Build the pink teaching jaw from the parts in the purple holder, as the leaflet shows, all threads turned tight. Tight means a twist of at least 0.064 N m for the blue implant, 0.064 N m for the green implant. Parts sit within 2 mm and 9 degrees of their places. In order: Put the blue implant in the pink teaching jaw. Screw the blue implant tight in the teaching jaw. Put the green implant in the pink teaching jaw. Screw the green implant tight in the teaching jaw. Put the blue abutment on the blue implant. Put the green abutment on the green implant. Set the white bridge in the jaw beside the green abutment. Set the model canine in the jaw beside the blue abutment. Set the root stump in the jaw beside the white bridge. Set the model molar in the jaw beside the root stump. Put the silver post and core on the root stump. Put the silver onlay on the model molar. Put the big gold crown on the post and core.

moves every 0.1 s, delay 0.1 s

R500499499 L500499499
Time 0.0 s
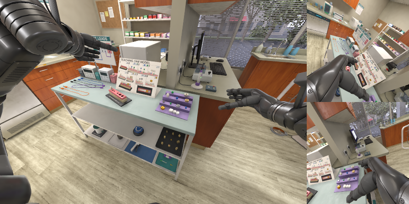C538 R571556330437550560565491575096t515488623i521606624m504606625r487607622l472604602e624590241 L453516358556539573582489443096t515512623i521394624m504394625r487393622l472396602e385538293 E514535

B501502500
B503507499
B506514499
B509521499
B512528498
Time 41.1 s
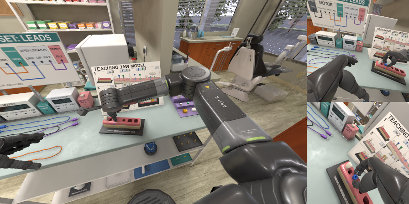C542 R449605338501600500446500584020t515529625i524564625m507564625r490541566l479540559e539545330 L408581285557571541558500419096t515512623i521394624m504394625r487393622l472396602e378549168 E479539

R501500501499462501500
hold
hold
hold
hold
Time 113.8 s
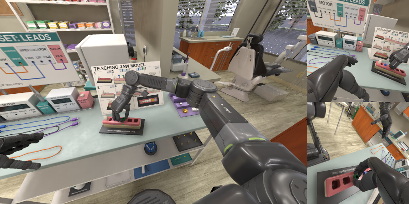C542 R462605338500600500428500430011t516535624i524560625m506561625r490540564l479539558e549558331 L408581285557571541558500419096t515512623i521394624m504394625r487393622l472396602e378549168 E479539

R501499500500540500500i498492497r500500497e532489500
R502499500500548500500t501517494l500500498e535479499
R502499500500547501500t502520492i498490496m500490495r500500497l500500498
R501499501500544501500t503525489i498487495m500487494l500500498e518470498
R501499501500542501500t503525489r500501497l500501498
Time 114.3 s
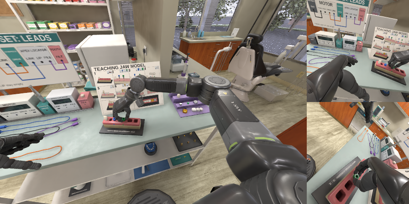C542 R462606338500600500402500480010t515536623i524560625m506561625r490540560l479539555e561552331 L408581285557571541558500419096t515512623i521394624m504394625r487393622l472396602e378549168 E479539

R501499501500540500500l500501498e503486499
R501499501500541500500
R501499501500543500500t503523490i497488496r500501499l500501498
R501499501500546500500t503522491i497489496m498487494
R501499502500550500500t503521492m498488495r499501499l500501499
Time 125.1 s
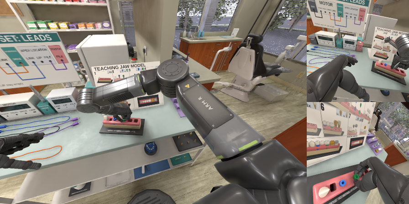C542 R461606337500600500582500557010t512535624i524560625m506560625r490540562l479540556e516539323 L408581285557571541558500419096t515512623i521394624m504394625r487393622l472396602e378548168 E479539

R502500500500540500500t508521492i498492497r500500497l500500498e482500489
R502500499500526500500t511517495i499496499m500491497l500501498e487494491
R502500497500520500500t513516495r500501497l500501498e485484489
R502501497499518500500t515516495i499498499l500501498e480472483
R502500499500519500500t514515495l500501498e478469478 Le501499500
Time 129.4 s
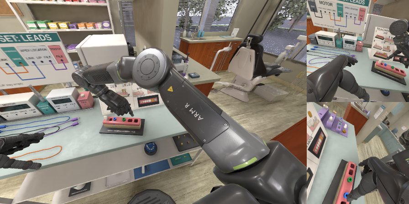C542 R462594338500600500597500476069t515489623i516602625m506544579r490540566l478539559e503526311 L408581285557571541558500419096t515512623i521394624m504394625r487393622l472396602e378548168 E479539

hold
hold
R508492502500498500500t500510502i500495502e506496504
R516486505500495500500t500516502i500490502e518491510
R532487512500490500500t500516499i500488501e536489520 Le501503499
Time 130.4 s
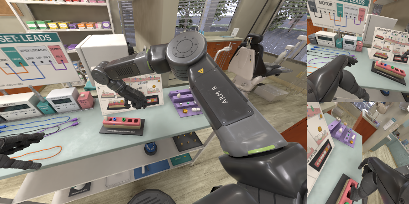C542 R483590346500600500600500500038t515511615i515584619m506544574r490540566l478539559e526519320 L408581285557571541558500419096t515512623i521394624m504394625r487393622l472396602e378548168 E479539

R557499521500481500500t501511497i501490496
R556499521500482500500t501510499i501491499
R556500521500482499500t500503499i500498499
R556499521500482499500t500504498i501494497m500500498r500500498l501500499
R557499521500481499500t500497500i501496500m500499500r500500501l501500501
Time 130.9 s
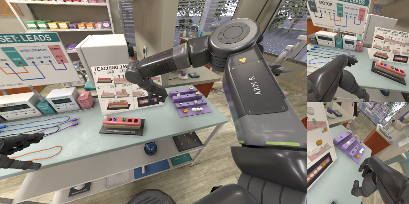C542 R509590356499600500595501532017t517525607i517569608m506544574r490540566l478539559e553513323 L408581285558571541558500419096t515512623i521394624m504394625r487393622l472396602e378548168 E479539

R557499521500481500500t500501500m500500501r500500501e566514493
R557500521500481500500t501501501e568523491
R557501521500482500500t501503500e568530487
R557500522500481500500t500502499i500496499m500500499r500500499l500500499e564530481
R556500521500482500500t500508497i501490496m500500497r500500497l500500497e559529476
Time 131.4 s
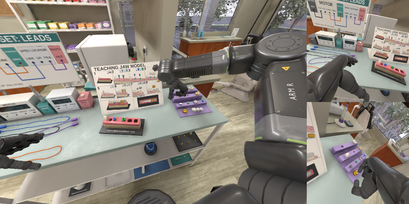C542 R536590366500600499580501560013t517527606i518566608m506544574r490540566l479539560e584520319 L408581285557571541558500419096t515512623i521394624m504394625r487393622l472396602e377548168 E479539

R557500522501481500500t500501500i500499500m500499500r500500499l500499500e555531472
R556500521501481500500i499503501m500500501r500500501l500500501
R557500521501481500500
R555499521501482500500
R551503520500483500500
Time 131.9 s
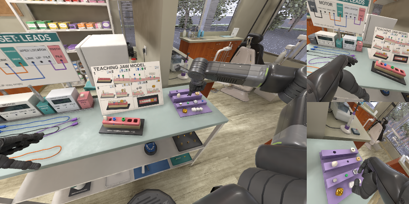C542 R563590377499600499557501582010t517529606i518564607m506543574r490540566l479539560e610534305 L408581285557571541558500419096t515512623i521394624m504394625r487393622l472396602e377548168 E479539

R546506518500484499500
R537510515501487499500
R529513511501490500500
R522517509500493500500
R519520507500494500500
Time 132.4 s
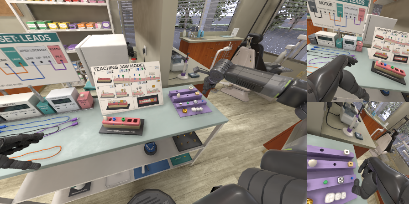C542 R584594385500600500536500593011t517529606i517565608m506543574r490540566l479539560e619542296 L408581285557571541558500419096t515512623i521394624m504394625r487393622l472396602e377548168 E479539

R514523506500495500500
R511526504501496500500
R507527503
R504527502500498500500
R501525502500499500500
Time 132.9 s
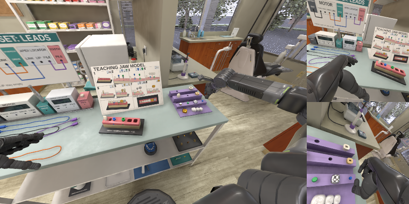C542 R591605387500600500529500596011t517529606i517565608m506543574r490540566l479539560e620546294 L408581285557571541558500419096t515512623i521394624m504394625r487393622l472396602e377548168 E479539

R500522501
R500514500
hold
hold
hold
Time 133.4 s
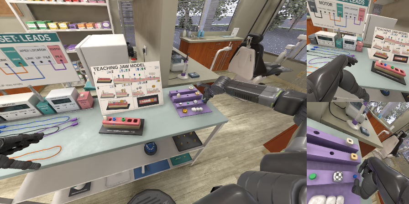C542 R592614387500600500528500596011t517529606i517565608m506543574r490540566l479539560e620547295 L408581285557571541558500419096t515512623i521394624m504394625r487393622l472396602e377548168 E479539

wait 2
R498499501
R497499501
R497499501
R498499500
hold
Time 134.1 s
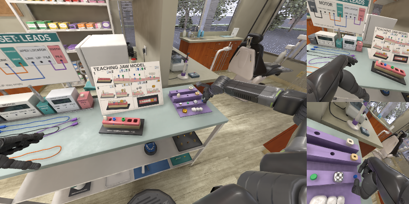C542 R591614388500600500528500596011t517529606i517565608m506543574r490540566l479539560e620547295 L408581285557571541558500419096t515512623i521394624m504394625r487393622l472396602e377548168 E479539

hold
R499504501
R499508501
R499511501
R499510501
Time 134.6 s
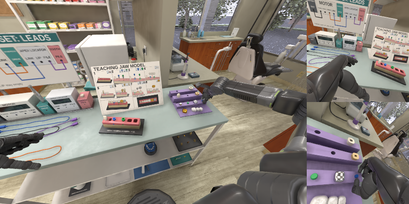C542 R591616388500600500528500596011t517529606i517565608m506543574r490540566l479539560e619547296 L408581285557571541558500419096t515512623i521394624m504394625r487393622l472396602e377548168 E479539

hold
hold
hold
Rt500505501i500496501
hold
Rt500504500i500496501
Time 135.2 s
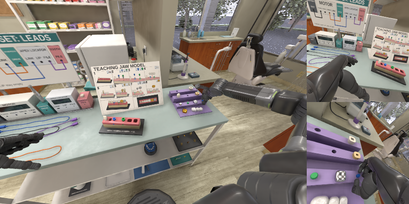C542 R591618388500600500528500596010t517529606i518565607m506543574r490540566l479539560e619547297 L408581285557571541558500419096t515512623i521394624m504394625r487393622l472396602e377548168 E479539

Ri500495500
Rt500501500i501495500
Rt500501500i501495500
Rt500503500i500495500
Rt500500499i500499500
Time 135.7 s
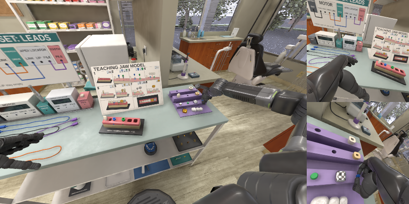C542 R591618388500600500528500596002t517534607i519558608m506543574r490540566l479539560e619547296 L408581285557571541558500419096t515512623i521394624m504394625r487393622l472396602e377548168 E479539

Rt500502498i500498498m500500498r500500498l500500498
Rt501504497i501496497m500500497r500500497
Rt501505497m500500497l501500497
Rt501505498i501494498m500500497r500500497
Rm500500497r500500497l501501497
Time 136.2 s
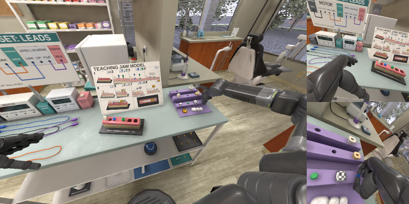C542 R591618388500600500528500596001t518535605i519557607m506544572r490540564l479539558e619547296 L408581285557571541558500419096t515512623i521394624m504394625r487393622l472396602e377548168 E479539

Rm500500497
Rm500500497r500500497l500500498
R500499499m500500497r500500497l500500498
R499489499
R498476499m500500497r500501497l500501498
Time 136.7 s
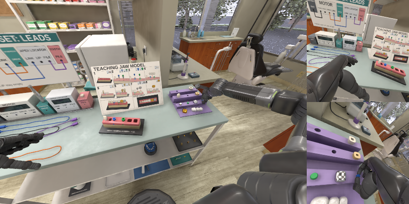C542 R591618388500600500528500596000t518535606i519557607m506544567r491540560l479540554e619547296 L408581285557571541558500419096t515512623i521394624m504394625r487393622l472396602e377548168 E479539

R493461499
R487454496500499501500
R476455492501499505500m500501498r499501499l500501498
R465461488503498510500
R459474485504498515500
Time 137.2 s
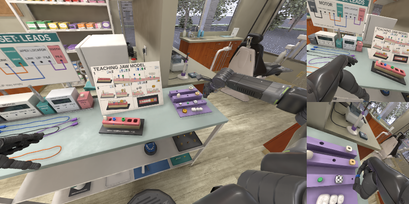C542 R586601386497600501527500596000t518535606i519556607m506544564r490541557l479541552e621546294 L408581285557571541558500419096t515512623i521394624m504394625r487393622l472396602e377548168 E479539

R459486485504498519500r500501499
R460495485504498521500
R460499485505498521500
R460501485505498521500
R460501486505498521500
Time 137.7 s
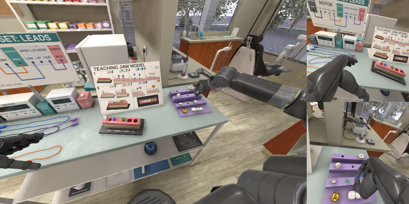C542 R565594379468594508524500597001t518535606i519556607m506545563r490543556l478542551e624548289 L408581285557571541558500419096t515512623i521394624m504394625r487393622l472396602e377548168 E479539

R460501486505498521500
R459501485505498521500
R457502484504497521500
R453502483504497519500
R447501482502497513500
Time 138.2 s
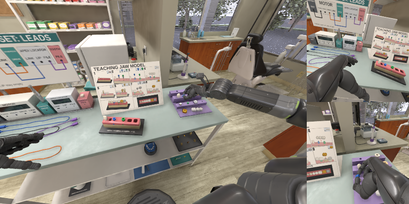C542 R545594372438577513521500598001t518535606i519556607m506545563r490543556l478542551e625551286 L408581285557571541558500419096t515512623i521394624m504394625r487393622l472396602e377548168 E479539

R442500481501497507500e485492528
R440500481500497503500e479488536
R441500482500498501500
R441500482500498499500
R442499481500497497500
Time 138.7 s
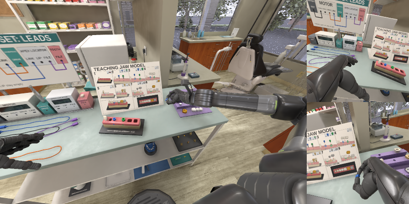C542 R518594362428568512516500599001t518535606i519556607m506545563r490543556l478542551e618547299 L408581285557571541558500419096t515512623i521394624m504394625r487393622l472396602e377548168 E479539

R443498482499497491500e452483545 Le500500499
R446498484498498485500e441474545
R449497485497498481500
R452498486497498479500
R454497486497498478500e427468526
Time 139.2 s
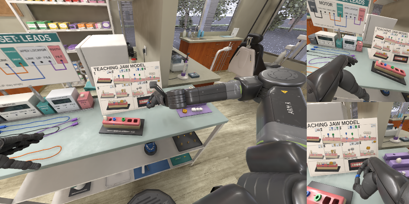C542 R491594353440580507512500599001t518535606i519556607m506545563r490543556l478542551e594538319 L408581285557571541558500419096t515512623i521394624m504394625r487393622l472396602e377548168 E479539

R455497486498498478500e424470519
R455497486498498478500e422472511
R454498486498498478500e422479505
R454498486498498479500e421484498
R454499485498497480500e424489492
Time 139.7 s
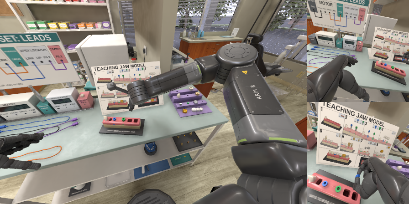C542 R471594347473596502509500600001t518535606i519556607m506545563r490543556l478542551e557525328 L408581285557571541558500419096t515512623i521394624m504394625r487393622l472396602e378548168 E479539

R457501485499498483500
R460504486500498486500
R470511489500499492500
R480518493500499497500
R491523497
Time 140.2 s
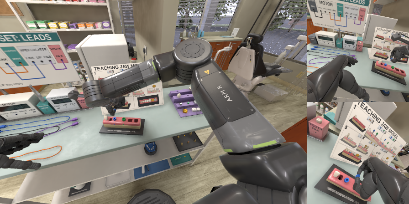C542 R452596340499600500506500600001t518535606i519556607m506545563r490543556l478542551e527524323 L408581285558571541558500419096t515512623i521394624m504394625r487393622l472396602e378548168 E479539

R497522499t500504499i501494496
R500514500
hold
hold
hold
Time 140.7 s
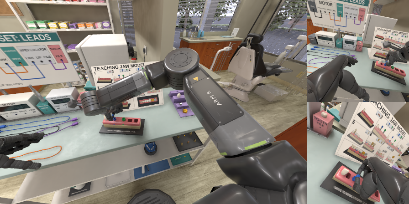C542 R449604339499600500505500600001t518534606i519556607m506545563r490543556l478542551e522529323 L408581285557571541558500419096t515512623i521394624m504394625r487393622l472396602e378548168 E479539

hold
hold
hold
R503499500
hold
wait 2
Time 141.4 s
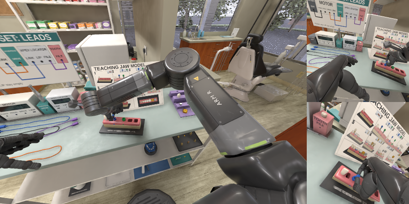C542 R449604339499600500505500600001t517534606i519556607m506545563r490543556l478542551e523529323 L408581285557571541558500419096t515512623i521394624m504394625r487393622l472396602e378548168 E479539

R502500500
R503501500501500499500
R503503500e496498498
R502504500
R501504500
R501506500
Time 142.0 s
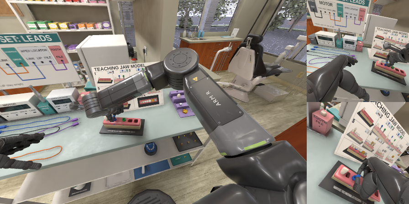C542 R450606339500600501505499600001t517534606i519556607m506545563r490543556l478542551e522529323 L408581285557571541558500419096t515512623i521394624m504394625r487393622l472396602e378549168 E479539

R501506500
R501505500
R501503500
hold
hold
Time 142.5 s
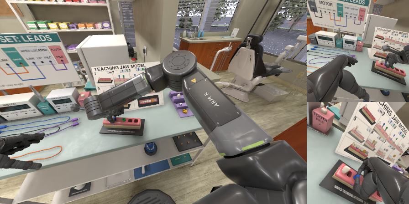C542 R450608339500600501505499600001t517534606i519556607m506545563r490543556l478542551e522531323 L408581285557571541558500419096t515512623i521394624m504394625r487393622l472396602e378548168 E479539

Ri501496498
Rt500501499i500499499
Rt500499500i500501500
Rt500498500i500501500
Rt500497501i500502500
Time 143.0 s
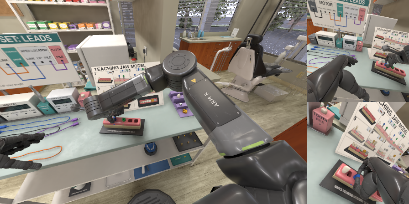C542 R450608339500600501505499600003t517534606i519557607m506545563r490543556l478542551e522531323 L408581285557571541558500419096t515512623i521394624m504394625r487393622l472396602e378548168 E479539

Rt500497501i500502500
Rt500496501i499504500
Rt500495501
Rt500496500
Rt500499500i500502500m500499503r500499502l500499502
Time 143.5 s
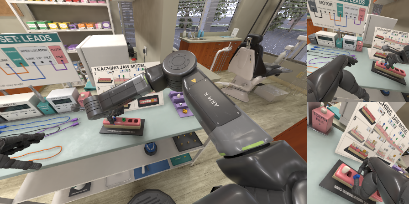C542 R450608339500600501505499600010t517529607i518561607m506545563r490543556l478542551e522531323 L408581285557571541558500419096t515512623i521394624m504394625r487393622l472396602e378548168 E479539

R501497500t500502499m500499507r500499504l500499503
R501487500t500502500m500498507r500497505l501498506
R503475501t500499500i499503501m500499507r500499506l500499504
R509463503500499501500m500500505
R519458507500498502500r500501503l500500502e528475501
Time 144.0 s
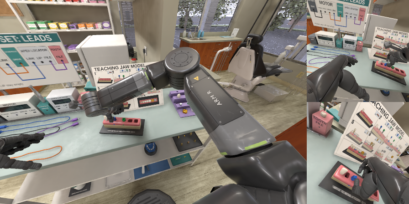C542 R450602339500600501505499600010t517529606i518564608m506543571r490540562l478540556e523529323 L408582285558571541558500419096t515512623i521394624m504394625r487393622l472396602e378548168 E479539

R536464513500498506500i500501500m500501502r500500502e549478506
R549477518500497511500r500500502e570488510
R559490521499496516500l500500502e587501510
R562497522499496519500r500500501e596510504
R562500522499496520500r500500501e597518495
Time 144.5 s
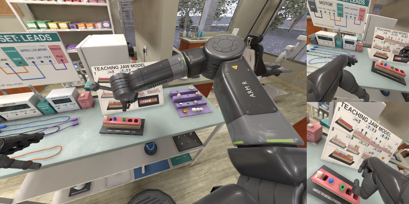C542 R469590346484599501500499600012t518528606i517566608m506543574r490540565l478540558e549521326 L408581285558571541558500419096t515512623i521394624m504394625r487393622l472396602e378548168 E479539

R561500521500496520500
R561501521499496520500l501499501
R561501521499496519500
R562501523499497515500e573528460
R560500523499497508500e556518461
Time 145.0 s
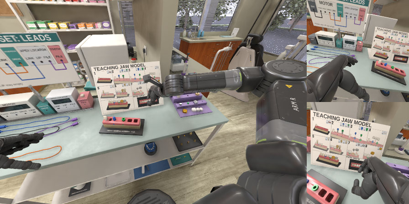C542 R497590356453588497493499600012t518528606i517566608m506544574r490540566l479539560e594534318 L408581285557571541558500419096t515512623i521394624m504394625r487393622l472396602e377548168 E479539

R557499522500496499500e537509468
R556499523501496492500
R554499522501496486500
R555499523502497482500
R555498522502496480500
